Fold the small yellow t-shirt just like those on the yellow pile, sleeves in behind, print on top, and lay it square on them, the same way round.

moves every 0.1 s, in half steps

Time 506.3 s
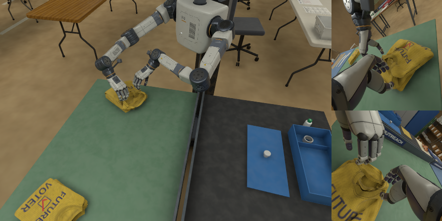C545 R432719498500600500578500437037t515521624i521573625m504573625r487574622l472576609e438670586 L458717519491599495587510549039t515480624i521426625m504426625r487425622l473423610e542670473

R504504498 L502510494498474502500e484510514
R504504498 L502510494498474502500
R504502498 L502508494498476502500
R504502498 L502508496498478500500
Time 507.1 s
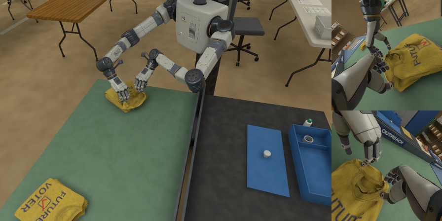C545 R433720497500600500578500437037t515521624i521573625m504573625r487574622l472576609e439670585 L459720517491599490568513572039t515480624i521426625m504426625r487425622l473423610e537675478

R502502498 L500506496500488500500
R502502498 L500504496498490500500
L500504498498490500500
R502502500 L500504498500490502500
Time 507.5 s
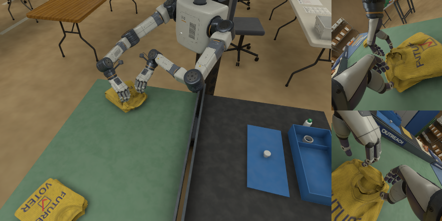C545 R434721496500600500578500437037t515521624i521573625m504573625r487574622l472576609e439670585 L459721516492599489562514577039t515480624i521426625m504426625r487425622l473423610e536677480

hold
hold
hold
R500502500 L500504500
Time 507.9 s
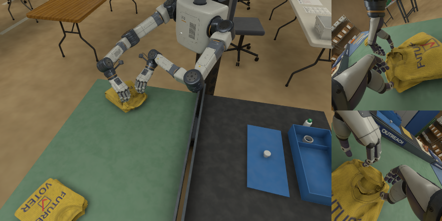C545 R434721496500600500578500437037t515521624i521573625m504573625r487574622l472576609e439671585 L459721516491599489560514579039t515480624i521426625m504426625r487425622l473423610e536677481

R500506498 L500506500
R500510498 L500510500
R500512498 L500514498
R502516498 L500518498e500502500
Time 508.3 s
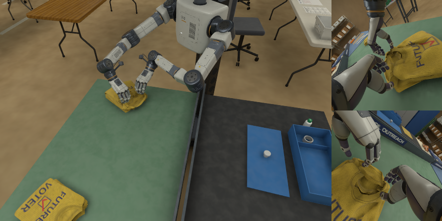C545 R434723496500600500578500437037t515521624i521573625m504573625r487574622l472576609e440671585 L459723516491599489560514579039t515480624i521426625m504426625r487425622l473423610e536678481

R502518498 L502522498e500502500
R502520498 L502522500
R500520498 L502524500
R502518498 L502520500
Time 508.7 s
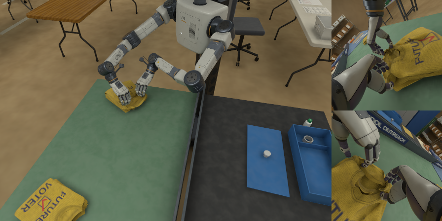C545 R434727496500600500578500437037t515521624i521573625m504573625r487574622l472576609e441673584 L459727516491599489560514579039t515480624i521426625m504426625r487425622l473423610e537679481

R500514498 L502516498
R500510498 L500512498
R500506498 L500510500
R500504498
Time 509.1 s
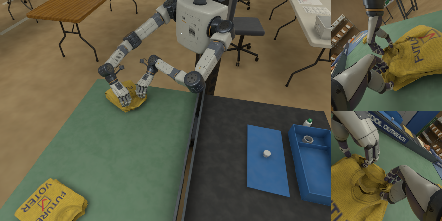C545 R434729495500600500578500437037t515521624i521573625m504573625r487574622l472576609e442673583 L459730516491599489560514579039t515480624i521426625m504426625r487425622l473423610e537681481

R500502500
hold
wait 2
Rt500506500i500495500m500496500r500495500l500494500 Lt500495500i500505500m500505500r500505500l500503500
R498500502
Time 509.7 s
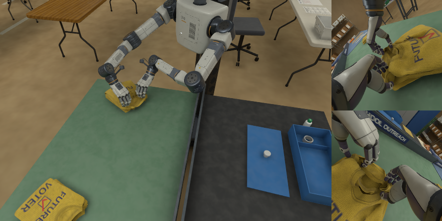C545 R434729495500600500578500437035t515522625i521572625m504573625r487573622l472575609e442674583 L459730516491599489560514579038t515480624i521427625m504427625r487426622l473424610e537681481

R496500504i500495500m500496500r500495500l500495500 Lr500505500l500503500
Rt500505500i500495500m500496500r500495500l500495500 Lt500496500i500505500m500505500r500505500l500504500
R496502502t500504500i500495500m500496500r500495500l500495500 Lt500496500r500505500
R496502502t500504500i500495500m500496500r500495500l500495500 L500500498t500496500i500505500m500505500r500505500l500504500
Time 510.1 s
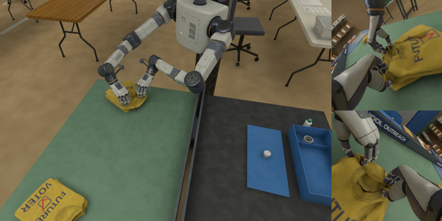C545 R434729496500600500578500437021t515529625i521564625m504566625r487565622l472567609e441674583 L459730516491599489560514579024t515473624i521434625m504434625r487434622l473429610e537681481

R496500502t500504500i500495500m500496500r500495500l500495500 Lt500495500i500505500m500505500r500505500l500505500
R496500504t500504500i500495500m500496500r500495500l500495500 Lt500495500i500505500m500505500r500505500l500505500
Rt500505500i500495500m500496500r500495500l500495500 Li500505500m500505500r500505500l500506500
R496500504t500505500i500495500m500495500r500495500l500495500 Lt500495500i500505500m500505500r500505500l500506500
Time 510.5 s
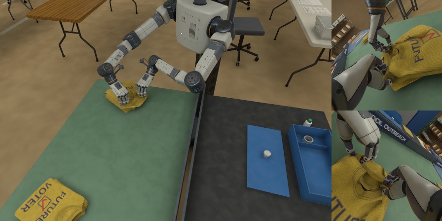C545 R433729497500600500578500437012t515533625i521559625m504562625r487560622l472561609e441674584 L459730515491599489560514579015t515469625i521439625m504439625r487439622l472435610e537681481

Rt500505500i500495500m500495500r500495500l500495500 Lt500495500i500505500m500505500r500505500l500506500
R496502502t500505500i500495500m500495500r500495500l500495500 L498502500t500495500i500505500m500505500r500505500l500506500
Rt500505500i500494500m500495500r500495500l501495500 Lt500495500i500506500m500505500r500505500l500506500
Rt500506500i500494500m500495500r500495500l501495500 Lt500494500i500506500m500505500r500505500l500506500
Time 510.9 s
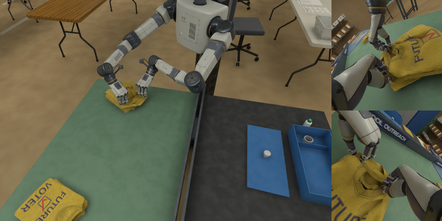C545 R432729497500600500578500437002t515538625i521553626m504556626r487553622l472554609e441674584 L459731515491599489560514579003t515464625i521445626m504446625r487446622l472443610e537681481

Rt500507500i500493499m500495500r500494500l500495500 Lt500494500i500507500m500505500r500506500l500506499
Rt500508499m500494500r500495500l500495500 Lt500493499i500508498m500505500r500506500l500506499
Rt500504498m500494499 Lt500491499m500505500r500505500l500505500
Ri499496499m500493499 L500500500t501487496i499508497m500502498
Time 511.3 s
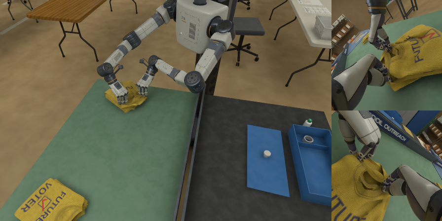C545 R432729497500600500578500437000t515537626i521551626m504552627r487548622l472549609e441674584 L459731515491599489560514579000t515464626i522449626m504451626r487452622l472450609e537681481

Rt501515495i499492497m500496497 Lt503470488i498516494m500506496
Rt503531488i498485494m501493496 Lt505456477i497524488m501511493
Rt505544478i497477489m501490493 Lt506453474i496526487m501512494
Rt506546474i498474487m501488493 Li494525487
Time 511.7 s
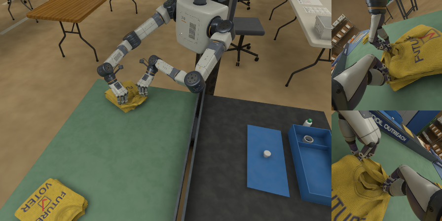C545 R432729497500600500578500437000t514540625i519552626m504552626r487547622l472549609e441674584 L459731515491599489560514579000t512459625i522449626m502451625r487453622l472451610e537681481

hold
hold
hold
R502496498 L502498500
R504492496502500502500 L502496500
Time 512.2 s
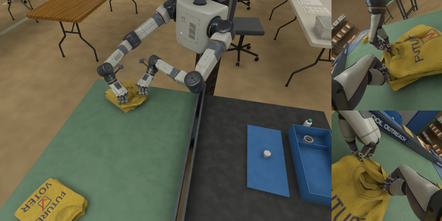C545 R433729497500600500578501437000t515542625i521552626m504552626r487547622l472549609e441673584 L459730515491599489560514579000t512459625i522448626m502451625r487453622l472451610e537681481

R504490494504500504500e498486496 L504494500
R506490492504500506500 L506494498
R506486488504500506500 L506492498
R510486486506500508500 L508490500
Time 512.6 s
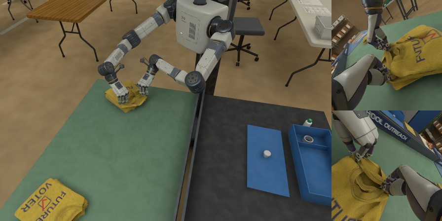C545 R434727495496600504578506437000t515542625i521552626m504551626r487547622l472549609e441671582 L460729515491599489560514579000t512459625i522448626m502451625r487453622l472451610e538680481

R512486484508500508500 L510490500
R514488482508500510500 L512492500
R514494480508500512500 L512496500
R516498478510500512500 L514498500
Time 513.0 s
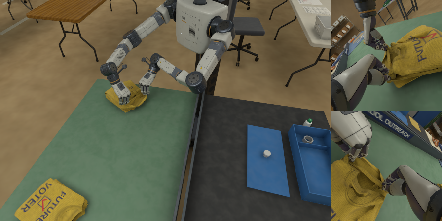C545 R436725492488599509577515438000t515542625i521553626m504551626r487547622l472549609e443668577 L463727515491599489560514579000t512459625i522448626m502451625r487453622l472451610e539680480

R516500480510500512500t506542475 L514500498
R516500478510500512500 L514500498
R514502480508500510500 L514500500
R512502482506500510500 L514498502
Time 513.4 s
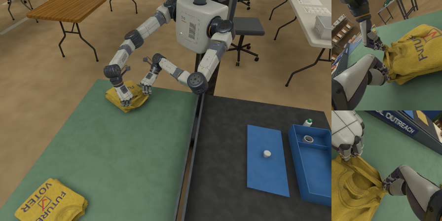C545 R438725488482597515576524439000t515543625i522554627m504551625r487547622l472549609e447665570 L465727515491599489560514579000t512459625i522448626m502451625r487453622l472451610e541680479

R510504486506500508500 L512500502
R510504488504500506500 L510500500
R508504490504500504500 L508500500
R506502492502500504500e508488486 L506500500
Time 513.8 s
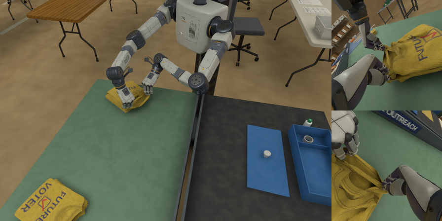C545 R440726485477595519574530440000t515543625i522554627m504551625r487547622l472549609e451664566 L468727515491599489560514579000t512459625i522448626m502451625r487453622l472451610e542681478

R502502496
R502500498500500502500
hold
hold
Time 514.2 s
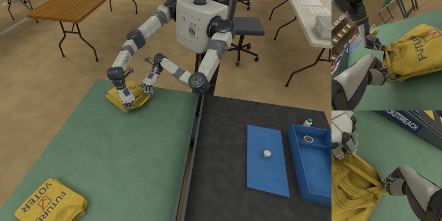C545 R441726485476595519574531440000t515543625i522554627m504551625r487547622l472549609e451662565 L468727515491599489560514579000t512459625i522448626m502451625r487453622l472451610e543681478

R500500500
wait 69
L500500500502500502500
R502502498 L502500498504502506500
R504502496498500502500 L504500498506502508500
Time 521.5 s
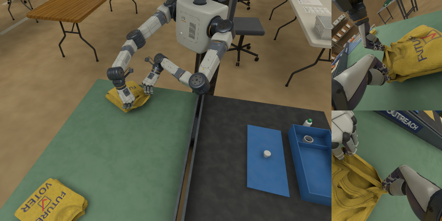C545 R441726485476595519574531440000t514543625i522554627m504551625r487547622l472549609e451662565 L468727515489599490560514579000t512459625i522448626m502451625r487453622l472451610e544681477

R504502496498498504500 L504498496508502510500e522498486
R504504498496498504500e490500506 L504500496510502514500
R506504496496498504500 L504500496512502518500
R506504496496498504500 L506502496516504520500
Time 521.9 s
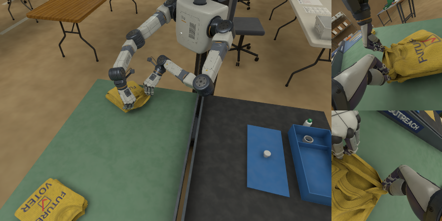C545 R442727484473595517574531440000t514543625i522554627m504551625r487547622l472549609e450663566 L468727515480598497560514579000t512459625i522448626m502451625r487453622l472451610e549681475

R508504494496498506500 L506500494518504522500i496527486
R508506494494498506500 L506500492518504526500
R510506492494496506500 L506502494520504528500e562502481
R508506492494496506500 L506504494520506528500
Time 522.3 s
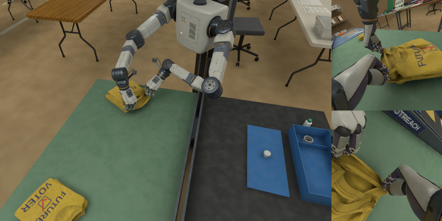C545 R443728483469594513573532440000t514543625i522554627m504551625r487547622l472549609e449664567 L468727514464593511559514579000t512459625i522448626m502450625r487453622l472451610e561683471

R510506492494496506500 L508504494520506526500
R508506492494498506500 L508502494520504526500
R508504494494498506500 L506502494518504524500
R508504494496498506500 L504502494516504522500
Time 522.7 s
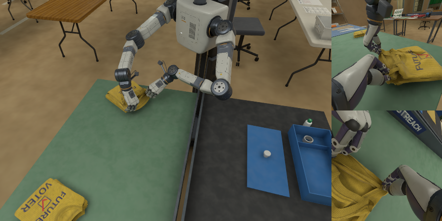C545 R445729481465593508573533440000t514543625i522554627m504551625r487547622l472549609e449665568 L469727514449582524560514579000t512459625i522448626m502450626r487453622l472451610e573684469

R506504496496498506500 L504502494514504520500
R504504496 L504502496512502516500
R502502498498498502500 L504502498510502512500
R502502498498498502500 L502502498508502510500
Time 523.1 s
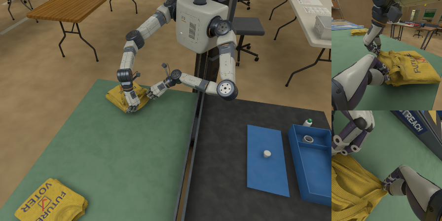C545 R445729480462592506573534441000t514543625i522554627m504551625r487547622l472549609e449665569 L470727513440573532560514579000t512459625i522448626m502450626r487453622l472451610e581685470

R502502498 L502502498506502508500
R502502498498500502500 L500500498504500506500e506498498
hold
L500500500
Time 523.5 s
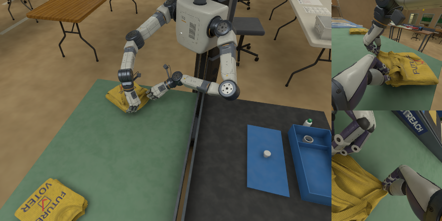C545 R446730480461592505573534441000t514543625i522554627m504551625r487547622l472549609e449666569 L470727513438570535560514579000t512459625i522448626m502450626r487453622l472451610e582685470

hold
hold
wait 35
Rt506540477i497473487m501490494l500501500 L500500500498500498500t508459476i496525487m503511493r500499500
R500502500t504524488i498486494m500498497r500506500l498506501 L500502500496500496500t506474487i498514493m502503496r500493500l499495500
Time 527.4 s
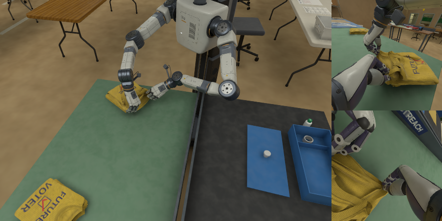C545 R446730480461592505573534441000t514543625i522554627m505551625r487547622l472549609e449666569 L470728513438570534560514579000t512459625i522448626m502450626r487453622l472451610e582685470

R500504500502500502500t501499497i499503498m499509499r500513500l498516501 L500502500496500494500t504499497i499496499m502490500r500483502l499484501
R502504498t500484500i499512499m499513500r499517501l499518501 L502504500494498492500t503515500i499488500m502484501r499483500l500480500
R502504496502500502500t501481500i500515499m500515501r500511500l501512500 L502504500492498490500t503518500i498483499m502485500r501489500l501485500
R502506498502500502500t501481501i500513499r500509500l501506499 L502506502492498488500t501518501i498486499m501490500r501493499l502494499
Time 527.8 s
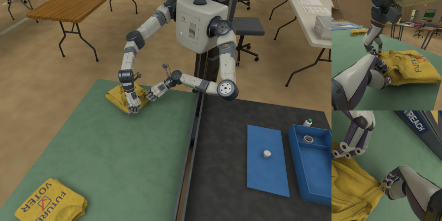C545 R446731479460591506572536441016t515532624i521564626m504564625r487563622l471566610e450666568 L470728512441575531560514579016t515468624i522437626m504436626r487436622l472432610e580685470

R502506498t500493500i500504499m500504500l502504499 L502506502492498488500t500507500i499494499m500497499l501498499
R502506498502500502500t500499500i500499500 L502504502492498490500t500501500i499500500
Rm500499500l501502500 L500502500494500492500
R500502500t500502500 L500502500i500502500l500499500
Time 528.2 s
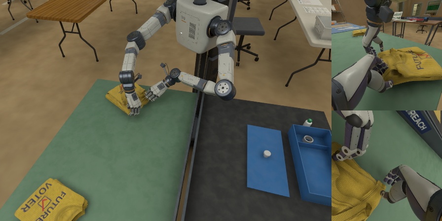C545 R446732479459591507572537441027t515525624i521568625m504568625r487567622l473570609e451666567 L471730513447580526560514579027t515475624i520432625m504433625r488432622l473431609e577685470

L500502500498500498500t500499500
hold
hold
hold
hold
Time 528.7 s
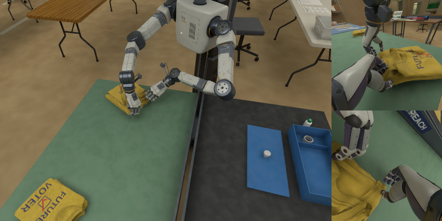C545 R446732479459591507572537441026t515527624i521567625m504567625r487568622l473570609e451666567 L471730513447581526560514579026t515474624i521433625m504433625r488432622l473430609e576685470

R502498498t500494500i500506500m500506500r500506500l500506500 L502496498500500498500t500506500i500494500m500494500r500494500l500494500
R504496496 L506492496498500496500
R506494496498500500500 L506488494
R506494496498500498500 L508486494498502498500
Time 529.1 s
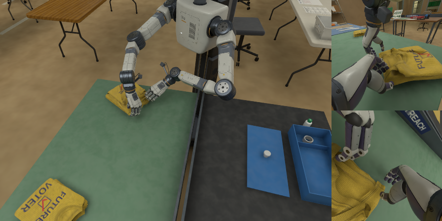C545 R447731478459591506572537441037t515521624i521573625m504573625r487573622l473576609e451665567 L472728512449582525560514579037t515479624i521427625m504427625r488426622l472424609e577684469

R506492496 L508484494496502496500
R504492494498500498500 L508486494
R506490494498500498500 L506486494496500494500
R506490494498500496500 L506484496496502494500e494480488
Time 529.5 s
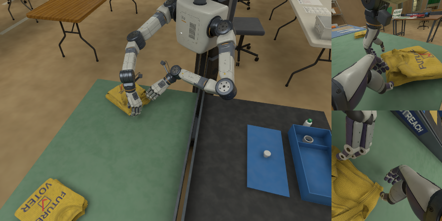C545 R448729477460592505573535441037t515521624i521573625m504573625r487573622l473576609e451665567 L473725511452585523561514578038t515480624i521427625m504427625r488426622l472424609e577681467

R506488494498500496500 L504482498496506494500
R504488494 L502486498496510494500
R504486496496500498500 L498484500494514494500
R502486498496500496500 L498482500494518494500
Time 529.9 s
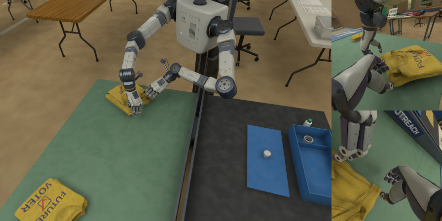C545 R449727476462593503573532440037t515521624i521573625m504573625r487573622l473576609e451664566 L474722510457587523568514572038t515480624i521427625m504427625r488426622l472424609e576677465

R500484500496500494500 L496480502494522494500
R498482502498500494500 L496480502494524494500
R496480502498500492500 L494480502494526492500
R494478504498500492500 L492478502492526492500
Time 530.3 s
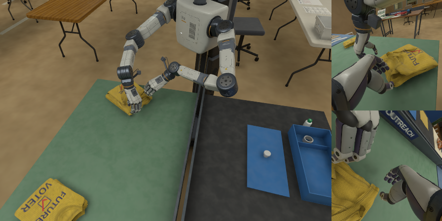C545 R449723476467594502575527440037t515521624i521573625m504573625r487573622l473576609e449664568 L473718511466590526580513559038t515480624i521427625m504427625r488426622l472424609e575670462

R492476506498500492500 L490478504492528492500
R490474508498502492500e482488514 L490480506492530492500e482452486
R488474510498502492500 L490480506492530490500
R486476512498500492500 L490482506490530490500
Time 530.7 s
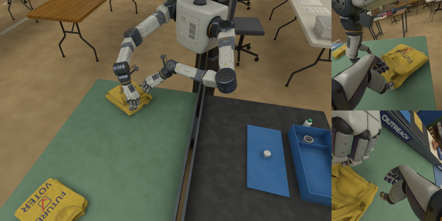C545 R447718478472596501576522439037t515521624i521573625m504573625r487573622l473576609e446662570 L471714512477594526591511540038t515480624i521427625m504427625r488426622l472424609e572661459

R484476512496500490500 L488486508490532490500
R486478512496502490500 L488490508490534490500
R484484512498502490500 L488492506490534492500
R486490514498500490500 L488496508490534496500
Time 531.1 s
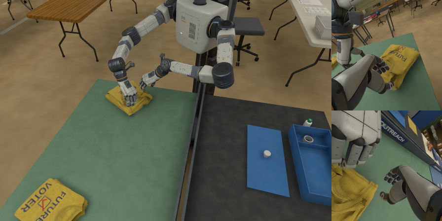C545 R444714481479598498577515438037t515521624i521573625m504573625r487573622l473576609e443662574 L470712514489597523598508517038t515480624i521427625m504427625r488426622l472424609e566653458

R486494514498500490500 L490500508490534498500e474462500
R484496514500500492500 L488500508490536500500
R484498512502500492500 L488498508488534500500
R484498514502502492500 L488500508488534500500
